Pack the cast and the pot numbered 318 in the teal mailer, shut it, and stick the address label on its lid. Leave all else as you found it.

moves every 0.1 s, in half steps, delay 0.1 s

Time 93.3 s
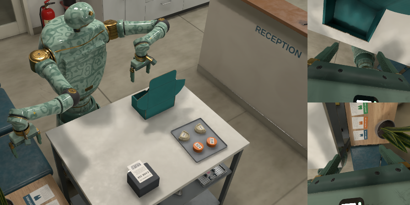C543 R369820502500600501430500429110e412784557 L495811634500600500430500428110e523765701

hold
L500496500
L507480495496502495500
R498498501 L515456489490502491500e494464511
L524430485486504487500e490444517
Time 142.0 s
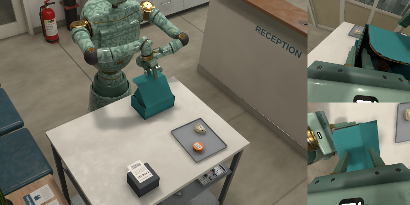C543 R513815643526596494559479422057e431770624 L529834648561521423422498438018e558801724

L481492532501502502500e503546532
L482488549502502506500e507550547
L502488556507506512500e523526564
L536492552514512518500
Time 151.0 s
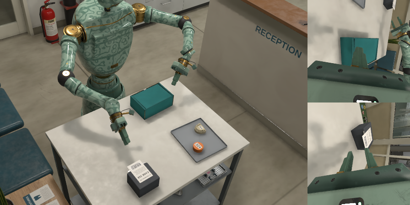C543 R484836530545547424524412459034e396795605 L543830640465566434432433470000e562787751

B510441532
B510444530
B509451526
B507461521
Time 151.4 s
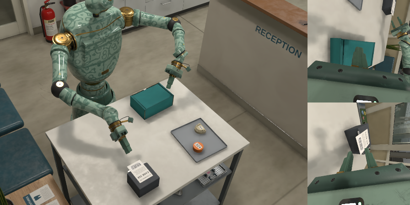C543 R487836517552547429528412462034e393795584 L535830632471566431435434463000e544787744

B504473514
B502487507
hold
hold
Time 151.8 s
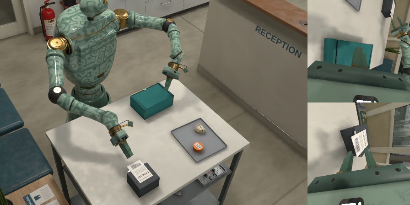C543 R489836512555547431529412463034e392795573 L533830629473567430436434461000e536787740

hold
hold
hold
hold
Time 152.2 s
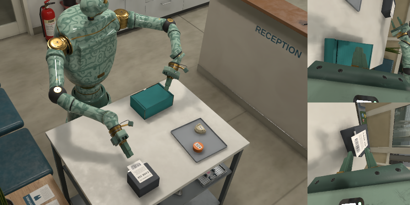C543 R489836512555547431529412463034e392795573 L533830629473566430436434461000e536787740

hold
hold
R500510500
R501524497500502500500
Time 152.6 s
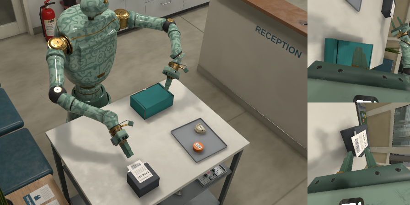C543 R489837512555547431529412463034e392795573 L533830629473566430436433461000e536787740

R503528497
R505526496499502498500
R509516490
R514504481
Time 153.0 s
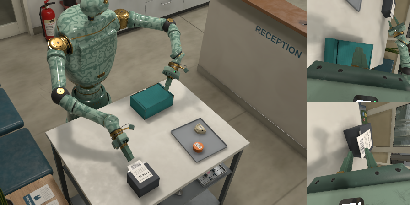C543 R490843511554547430528412462034e395798574 L533830629473566430436433461000e536787740

R519498474
R521498473
R515496480
R508492488498500501486
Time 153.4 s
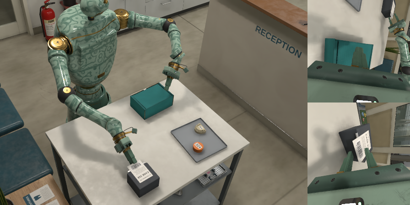C543 R495843506554547430528412463034e402798577 L533830629473566430436434461000e536787740

R501486497
R497484503
R497490503500500500480
hold
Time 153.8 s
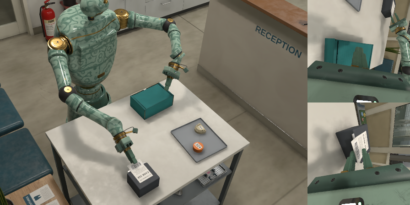C543 R495841505554547430529412463005e404797577 L533830629473566430436433461000e536787740

hold
hold
R499488498
R502474495 L497500503501502502500
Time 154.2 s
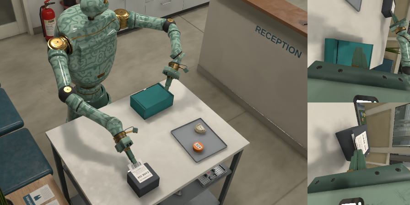C543 R495841505554547430528412463000e403797577 L533830629473566430436433461000e536787740

R508452488 L495500504502504506500
R511438484 L495502504501504508500
R509422490506500504500 L496502506501504506500
R504414500510502509500 L496502506502504506500
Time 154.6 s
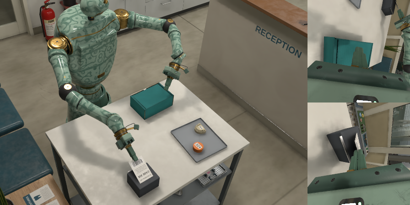C543 R497830503554547430529412462000e405793576 L532830630469566432438431462000e536788740

R503424532510500509500e493448490 L496502506503504507500
R506448565509500507500 L496502506501504508500
R508474588506500504500 L496500506501504508500
R511492602 L496502506503504507500
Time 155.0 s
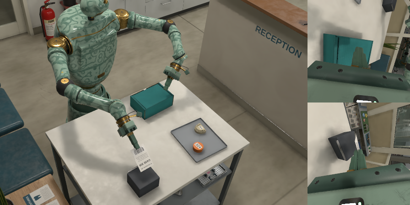C543 R498816512551555434534417456000e403783574 L532831631463565434441429463000e536789739

R511502606 L495502504502504506500
R514504607 L496502506502504506500
R514504607e508498503 L494502507501504508500
R512502608503498501500 L496502506501506508500
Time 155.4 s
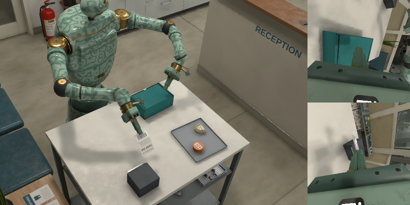C543 R501816534551555434534417456000e400783573 L531831632458564436443426463000e536790738

R512502608 L495500504503506507500
R514504607500500500500 L495500504503504507500
R514504607 L496502506501504506500
R512502608500500500500 L496502506501504506500
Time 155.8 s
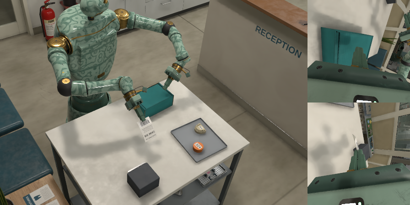C543 R503816557551556435535417456000e404783575 L530832633452563439446424464000e536791737

R512502608e546502520 L496502506503504507500
R512502608e550500524 L496502506503504507500
R514502607e555504531 L496502506503504507500
R513502610e557506536 L496500506501504508500
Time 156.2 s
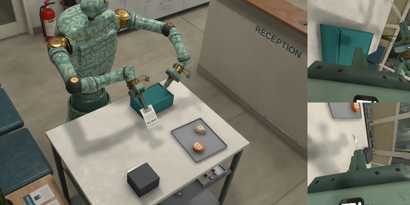C543 R506817580551556435535417456000e414784579 L530833634447561441450421464000e535792736

R512504608500498500500e559506540 L493502505501504506500e498514494
R511502606 L495502504502504506500e497518493
R511502606 L496502506503504507500e497516493
R511502606 L496500506501504508500
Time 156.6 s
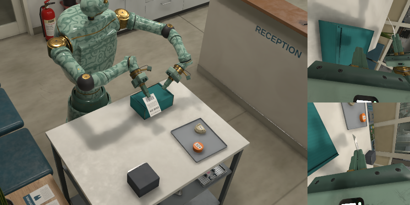C543 R509817603552556435535417457000e426785587 L529833635442559444453419464000e535794735

R513502606 L496500506501504506500
R512500599 L496500506502506506500e496514491
R507500577 L497500503502504506500
R504498550 L496502502502502504500
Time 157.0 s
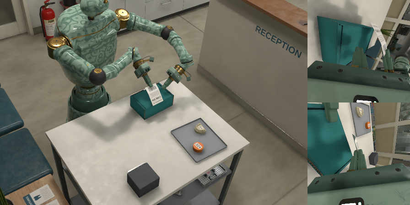C543 R512818625552556435535417456000e439786601 L528833636437556447456417465000e534796733

R500498526 L498500501
hold
hold
hold
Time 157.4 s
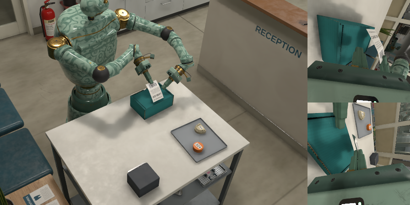C543 R512818630552556435535417456000e443785606 L528834636436556448457417465000e534797733

R500500500
hold
R501504506
R498510512
R499522513500502500500
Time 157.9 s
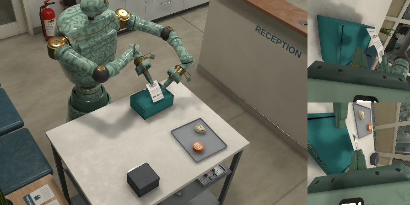C543 R512818630552556436535417456000e443785606 L528834636436556448456417465000e534797733

R498532516
R493536518
R486536519
R486536517
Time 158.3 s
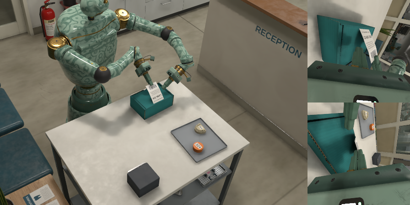C543 R512825634551556435535417456000e444789609 L528834636436556448456417465000e534797733

R486538517
R488540514
R492538508
R495530504
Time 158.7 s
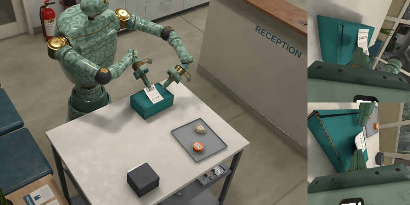C543 R509833637551556435535417456000e445793611 L528834636436556448456417465000e534797733

R497520503
hold
hold
R498502501
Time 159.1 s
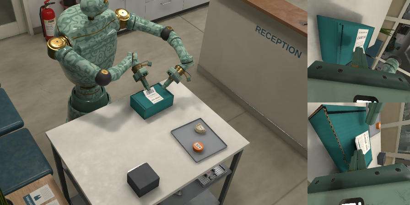C543 R509838638552556435534417456000e444796612 L528834636436556448456417465000e534797733

hold
L497500499e497508499
L487500490e495516493
L473504479e494522485
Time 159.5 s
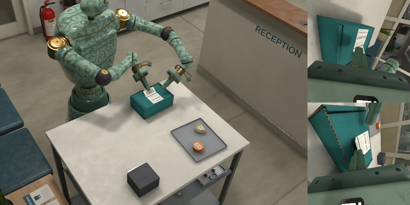C543 R509838638552555435534417456000e444796612 L528834636436556448457417465000e534798732

L454508463500502500500
L443510453
L449518459
L465526474
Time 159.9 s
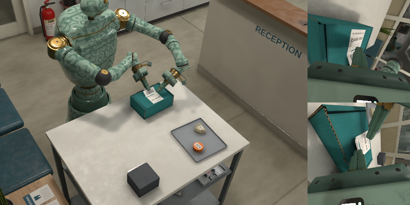C543 R509838638552555435534417456000e444796612 L519835629435556448456417465000e532802728

L481524486
L493516494
L499508498
hold
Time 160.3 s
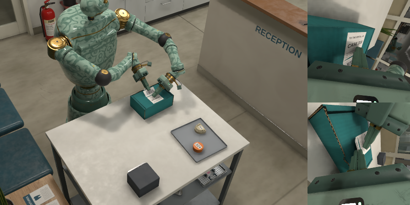C543 R509838638552555435534417456000e444796612 L514840625435556448456417465000e531805725

hold
L500504500
L500506500
hold
L500508500
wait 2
R498500501501500502510
R498498501501500502514
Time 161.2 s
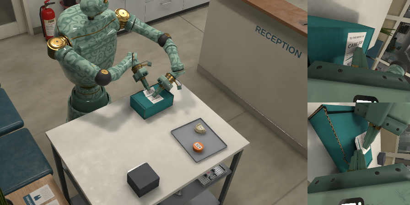C543 R508838638552555435534417456000e444796612 L514840625435555448457417466000e530805725

R498496501
R498492501 L500508500
R495494504
R491496510
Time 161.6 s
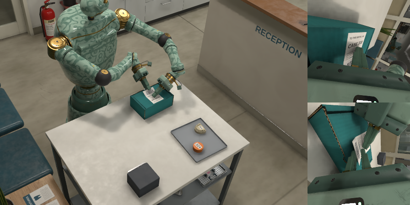C543 R509837638552556435535417456014e444796612 L514840625435555448457417466000e530805725

R488498514
R484498518 L500510500
R483498521
R485498520
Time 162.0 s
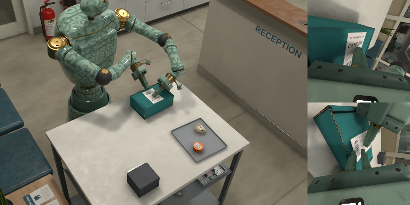C543 R506837641551556435535417456014e445796613 L514840625435555448457417466000e530805725

R489500516e508486509
R493500509e510480509 L500508500
R495500504
hold
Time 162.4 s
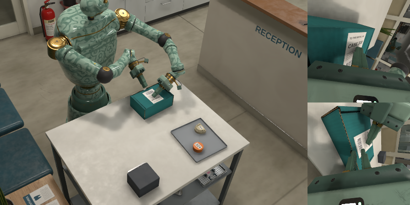C543 R503837644552556435535417456014e447793615 L514840625435555448457417466000e531805725

hold
hold
R506496493500500500496 L500502500
R512494486500500500486 L500494500
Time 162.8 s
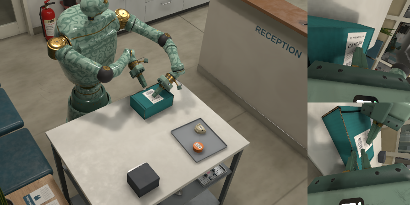C543 R503837645551556435535417456013e447793615 L514840625435555448457417466000e531805725

R518490477 L508484492
R524490470 L516476482
R520502472 L521490473
R514516481 L522508471
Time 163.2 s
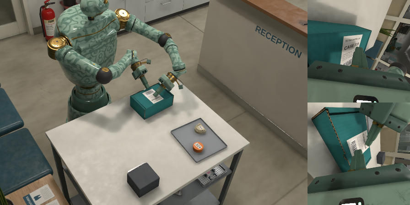C543 R508835639551556435535417456000e446793612 L516837622435556448456417465000e531804722

R507518491 L514516481
R502512495 L504514494
R499506498
R500502500
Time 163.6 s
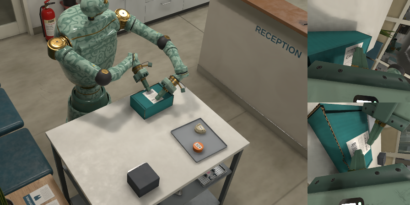C543 R509838637551556435535417456000e445795611 L519840619435556448456417465000e529804716

hold
hold
hold
R498504501 L498506501
R498506501 L498508501
